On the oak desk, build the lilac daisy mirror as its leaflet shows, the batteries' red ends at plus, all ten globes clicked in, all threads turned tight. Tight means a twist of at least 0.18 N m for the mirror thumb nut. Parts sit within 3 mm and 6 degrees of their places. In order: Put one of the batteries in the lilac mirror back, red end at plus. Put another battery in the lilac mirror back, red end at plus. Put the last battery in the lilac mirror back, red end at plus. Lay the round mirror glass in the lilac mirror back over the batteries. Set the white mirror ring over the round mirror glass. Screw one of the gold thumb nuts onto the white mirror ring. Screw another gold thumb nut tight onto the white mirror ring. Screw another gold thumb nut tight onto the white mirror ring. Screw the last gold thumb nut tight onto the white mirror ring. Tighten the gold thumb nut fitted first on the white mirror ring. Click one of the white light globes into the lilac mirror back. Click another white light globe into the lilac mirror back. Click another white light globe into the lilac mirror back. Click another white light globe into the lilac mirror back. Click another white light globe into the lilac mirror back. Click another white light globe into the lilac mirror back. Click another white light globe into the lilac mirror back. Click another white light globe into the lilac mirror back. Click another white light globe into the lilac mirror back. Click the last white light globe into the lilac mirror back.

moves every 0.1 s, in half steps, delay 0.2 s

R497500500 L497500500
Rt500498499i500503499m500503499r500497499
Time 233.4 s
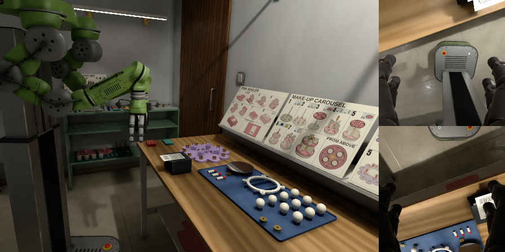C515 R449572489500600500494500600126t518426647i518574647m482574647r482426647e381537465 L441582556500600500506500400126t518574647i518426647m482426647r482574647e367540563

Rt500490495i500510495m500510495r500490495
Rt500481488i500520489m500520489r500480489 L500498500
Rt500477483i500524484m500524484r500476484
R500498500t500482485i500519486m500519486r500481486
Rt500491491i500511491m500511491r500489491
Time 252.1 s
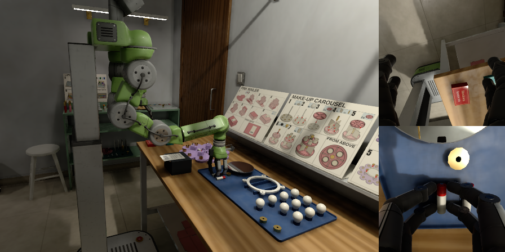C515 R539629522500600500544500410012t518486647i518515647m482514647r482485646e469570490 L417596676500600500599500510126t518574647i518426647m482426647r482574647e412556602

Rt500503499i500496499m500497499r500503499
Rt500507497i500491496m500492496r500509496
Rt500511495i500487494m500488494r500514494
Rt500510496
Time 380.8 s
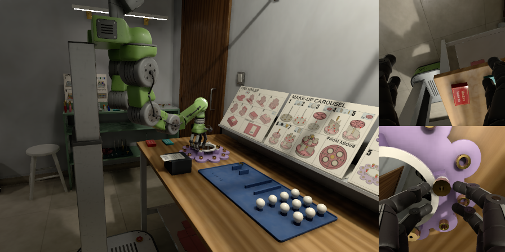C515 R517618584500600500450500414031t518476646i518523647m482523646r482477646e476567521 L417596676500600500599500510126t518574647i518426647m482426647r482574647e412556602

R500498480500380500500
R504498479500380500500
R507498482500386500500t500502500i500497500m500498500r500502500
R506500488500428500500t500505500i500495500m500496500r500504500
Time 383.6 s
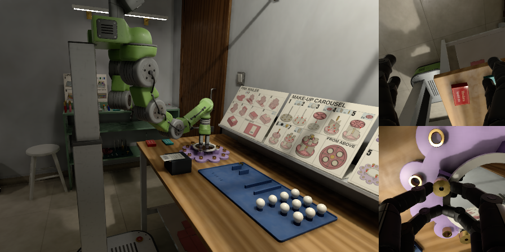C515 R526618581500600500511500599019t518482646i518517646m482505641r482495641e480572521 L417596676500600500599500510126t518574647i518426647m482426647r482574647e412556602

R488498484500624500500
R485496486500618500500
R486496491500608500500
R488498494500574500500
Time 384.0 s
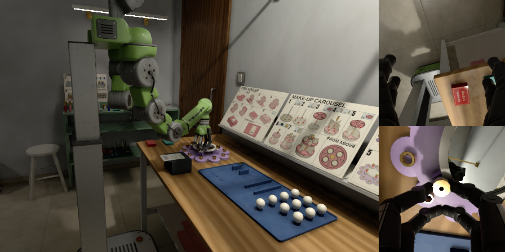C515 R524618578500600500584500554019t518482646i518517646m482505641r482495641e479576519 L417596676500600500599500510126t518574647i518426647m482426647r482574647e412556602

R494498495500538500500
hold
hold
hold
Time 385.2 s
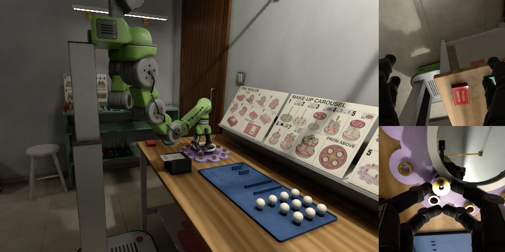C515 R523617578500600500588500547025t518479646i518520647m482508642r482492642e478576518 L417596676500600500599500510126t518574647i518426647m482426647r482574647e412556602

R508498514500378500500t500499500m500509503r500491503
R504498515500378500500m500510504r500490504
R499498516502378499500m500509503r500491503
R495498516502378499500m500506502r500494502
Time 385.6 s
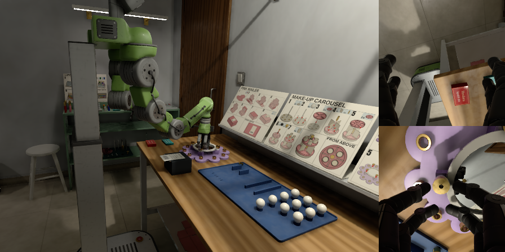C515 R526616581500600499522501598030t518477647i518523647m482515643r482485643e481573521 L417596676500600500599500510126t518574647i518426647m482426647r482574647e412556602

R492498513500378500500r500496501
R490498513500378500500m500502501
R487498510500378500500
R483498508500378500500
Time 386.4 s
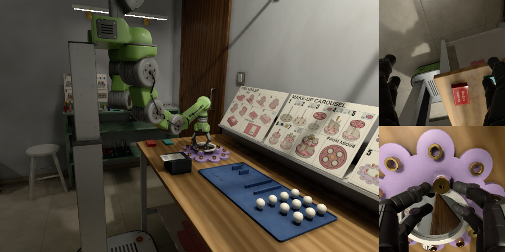C515 R521616586500600500400500505030t518477647i518523647m482523647r482477646e479568524 L417596676500600500599500510126t518574647i518426647m482426647r482574647e412556602

R483498488500378500500
R486498485500378500500
R490498483500378500500
R493500480500378500500
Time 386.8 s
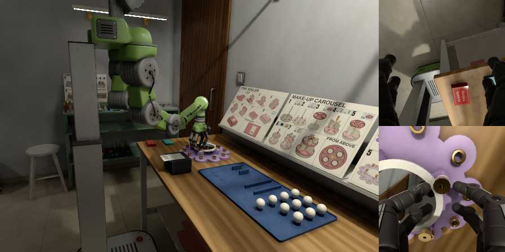C515 R518616585500600500432500427030t518477647i518523647m482523647r482477646e477567521 L417596676500600500599500510126t518574647i518426647m482426647r482574647e412556602

R497498480500378500500
R499498478500380500500
R503498480500384500500
R507500482500396500500
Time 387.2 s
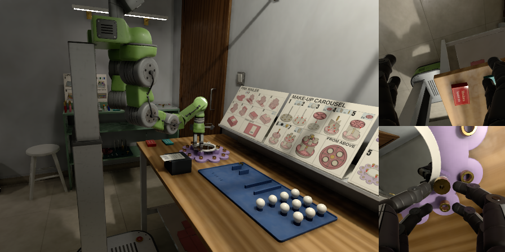C515 R517616581500600500512500401030t518477647i518523647m482523647r482477646e475566518 L417596676500600500599500510126t518574647i518426647m482426647r482574647e412556602

R506500488500428500500
R502498493500464500500t500503500i500497500m500497500r500502500
R500498497500488500500t500505500i500495500m500495500r500504500
Ri500495500
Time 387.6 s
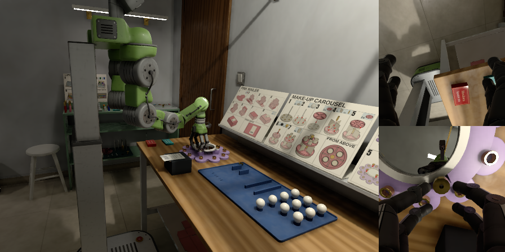C515 R518616579500600500568500427030t518477647i518523647m482523647r482477646e474564516 L417596676500600500599500510126t518574647i518426647m482426647r482574647e412556602

Rt500505500i500495500m500495500r500504500
Rt500502500i500495500m500495500r500504500
Rt501500500i500500499m500495500r500504500
Ri500500499m500495500r500504500
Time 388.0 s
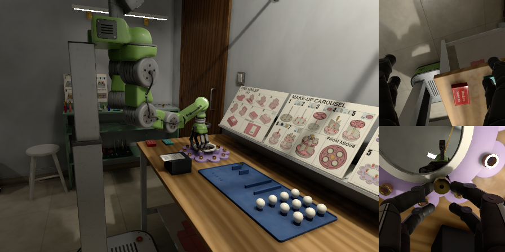C515 R518616579500600500570500428021t518482647i518519647m482518647r482482646e475563516 L417596676500600500599500510126t518574647i518426647m482426647r482574647e412556602

Rm500495500r500504500
Rm500495500r500504500
Rm500495500r500504500
Rm500495500r500504500
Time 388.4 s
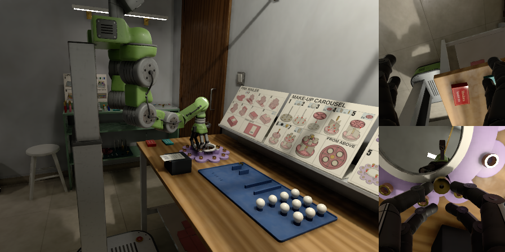C515 R518616579500600500570500428022t519481647i518519646m482512647r482486646e475563516 L417596676500600500599500510126t518574647i518426647m482426647r482574647e412556602

Rm500495500r500504500
Rm500496500r500504500
Rm500497500r500504500
Rr500505500
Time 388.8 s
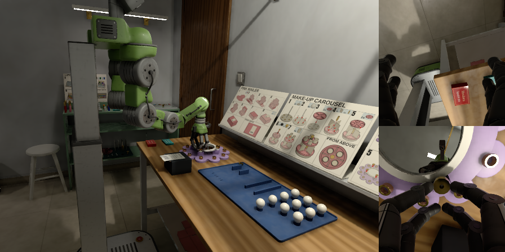C515 R518616579500600500570500428022t519481647i518519646m482506647r482491646e475563516 L417596676500600500599500510126t518574647i518426647m482426647r482574647e412556602

Rt500513495i500483494m500482491r500516492
Rt500525488i500466483m500466477r500532479
Rt500526487i500465481m500465474r500533476
Rt500518491i500472485m500468478r500530480
R498508497t500519490i500471484m500467477r500531479
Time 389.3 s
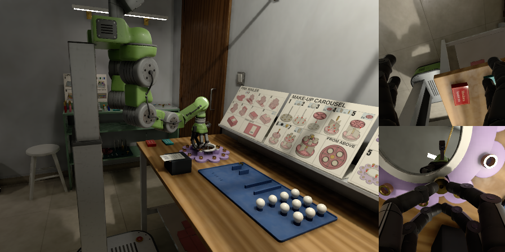C515 R518616579500600500570500428009t519488644i518514645m482504646r482494646e475563516 L417596676500600500599500510126t518574647i518426647m482426647r482574647e412556602

R496512498500506500500i500470483m500466476r500532478
R492512503500544500500t500520489i500469482m500465475r500533477e498494504 Le501502502
R490512507498584501500t500521489i500468481m500465474r500533476
R491512512500608503500t500522488i500467480m500464473r500534475
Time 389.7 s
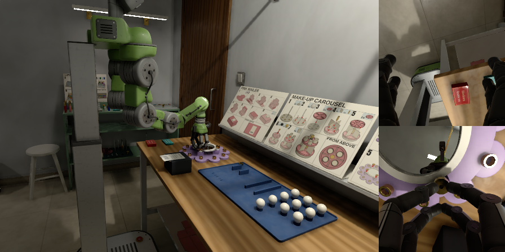C515 R518616579501600501566500425010t518488644i518514645m482504646r482494646e474564516 L416596676500600500599500510126t518574647i518426647m482426647r482574647e412556602

R494512515500612503500t500522487i500466479m500463471r500535474
R496512515500614503500t500523487i500465478m500462470r500536473
R499512516500614503500t500524486i500464477m500461469r500537472
R504512515500612503500i500463476m500461468r500538470
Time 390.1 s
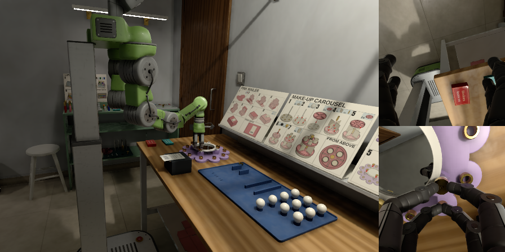C515 R517616582501600500498500400010t518489644i518514645m482504646r482495645e474564518 L416596676500600500599500510126t518574647i518426647m482426647r482574647e412557602

R507512512501612502500t500525485i500462475m500460467
R510512513501614502500t500526484i500461474m500459466r500539468
R513510510502614503500i500460474m500458465r500540468
R515510506502614503500
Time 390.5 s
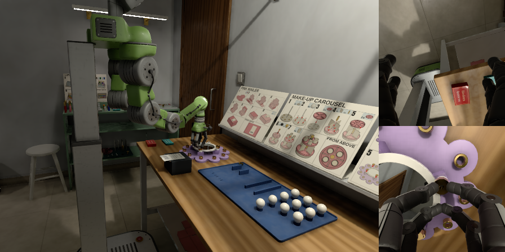C515 R518616585501600499427501432010t518489644i518514645m482504646r482495645e476565521 L416596675500600500599500510126t518574647i518426647m482426647r482574647e412557602

R515510504503612500500
R516512501502612499500
R518510497502612499500
R517510492503614500500
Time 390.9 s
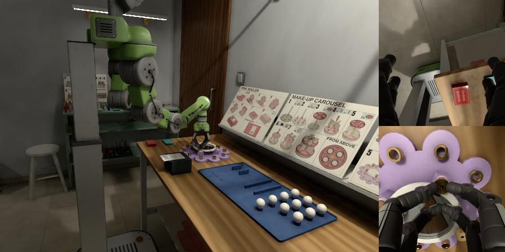C515 R521616586500600499400500504010t518488644i518514645m482504646r482495645e479566524 L416596675500600500599500510126t518574647i518426647m482426647r482574647e412557602

R516510491503614500500
R513510488502610499500
R510510487502598499500
R507510490502568499500
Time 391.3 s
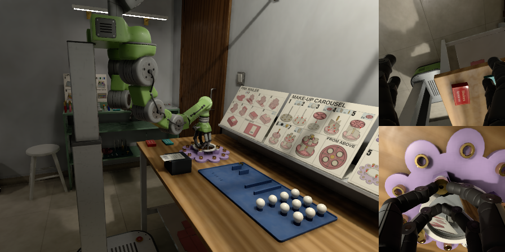C515 R524616585499600499433500574010t518488644i518514645m482504646r482495645e481568524 L416596676500600500599500510126t518574647i518426647m482426647r482574647e412557602

R505510494502536499500
hold
hold
hold
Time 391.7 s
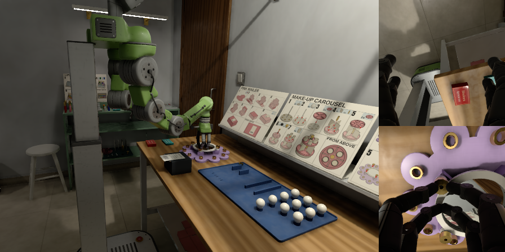C515 R525616583499600500467500595010t518488644i518514645m482504646r482495645e481569523 L416596676500600500599500510126t518574647i518426647m482426647r482574647e412556602

R504510492499542498500
R505510486499576498500
R503510488502566499500
R503510490502536499500
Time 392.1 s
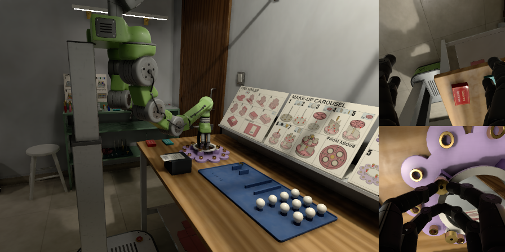C515 R525616583499600499484501599010t518488644i518514645m482504646r482495645e481569523 L416596676500600500599500510126t518574647i518426647m482426647r482574647e412556602

R504510495500516497500
hold
hold
R503510490499542498500
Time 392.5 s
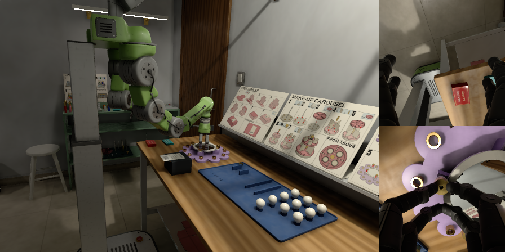C515 R525616582499600500507500600010t517488644i518514645m482504646r482495645e481571522 L416596676500600500599500510126t518574647i518426647m482426647r482574647e412556602

R501510484499576498500
R499510486499568498500
R500510490499538498500
hold
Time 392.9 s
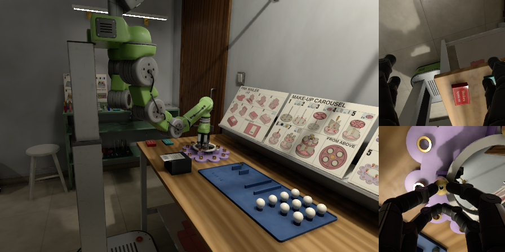C515 R525616580499600500537500593010t517488644i518514645m482504646r482495645e480572521 L416596676500600500599500510126t518574647i518426647m482426647r482574647e412556602

hold
hold
R501510492499528498500
R499510488499550498500
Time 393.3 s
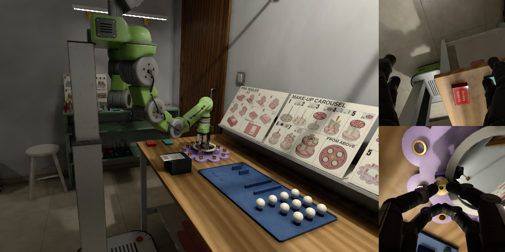C515 R525616580499600500545500589010t516488644i518514645m482504646r482495645e480572521 L416596676500600500599500510126t518574647i518426647m482426647r482574647e412556602

R499510488499544498500
R500510490499526498500
hold
hold
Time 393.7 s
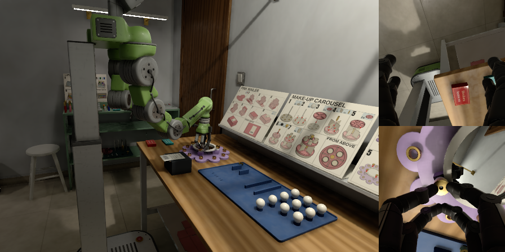C515 R524616580499600501564500577010t516488644i518514645m482504646r482495645e480573520 L416596676500600500599500510126t518574647i518426647m482426647r482574647e412556602

Rm500459466r500539469
R502510493t503520490i500470483m500470478r500529480
R502508493499502498500t502503498i500491496m500496494r500504495
R502502493499500498500t502497502i500501501m500510500r500491501
R502486493497498500500t502490503i500509502m500518502r500484502
R504470492497490500500t502486502i500513502m500518502r500483502
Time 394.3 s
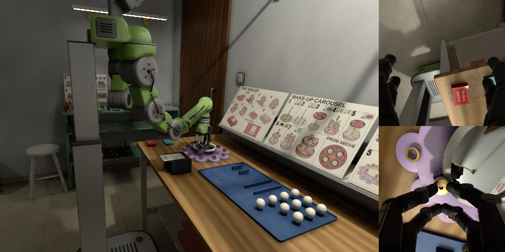C515 R524616579500600501565500576011t516487644i518514645m482505645r482494644e480573520 L416596676500600500599500510126t518574647i518426647m482426647r482574647e412556602

R519462488500458500500t501489501i500510501r500488501
R538464481500422500500t500496500i500504500
R556474475500404500500t500501500
R565484471500400500500i500499500
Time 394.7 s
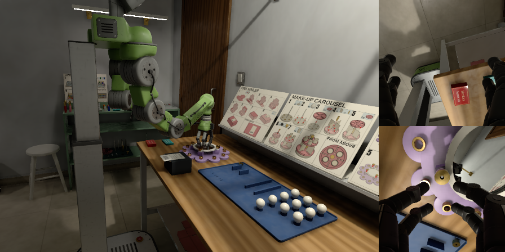C515 R527610578500600500548500588034t519474647i518525647m482523646r482477646e481571520 L417596676500600500599500510126t518574647i518426647m482426647r482574647e412556602

R571492469500400500500
R573494467502398499500
R575496466502398499500
R575498466500400497500
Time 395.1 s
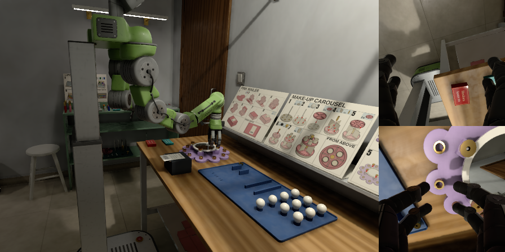C515 R541608572499600500479500598032t519476647i518524646m482524646r482476646e488565520 L417596676500600500599500510126t518574647i518426647m482426647r482574647e412556602

R575498466500400497500
R575500466500400497500
R575502466500400500500
R575506466500400500500
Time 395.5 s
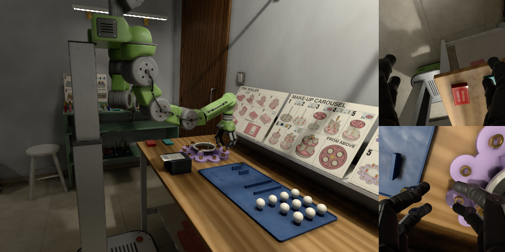C515 R557607566500600500420500560032t519476647i518524646m482524646r482476646e496559519 L417596676500600500599500510126t518574647i518426647m482426647r482574647e412556602

R573514467502402499500
R567524469502408496500
R544532479500438497500
R520532487500470497500
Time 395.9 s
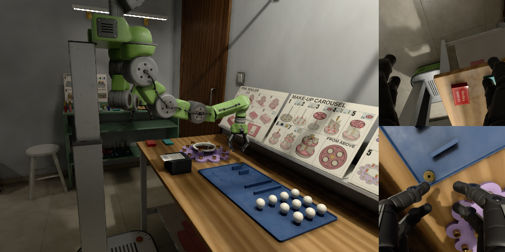C515 R572610560499600500400499494032t519476647i518524646m482524646r482476646e507551518 L417596676500600500599500510126t518574647i518426647m482426647r482574647e412556602

R504522495500490497500
R498512497
R499504498
hold
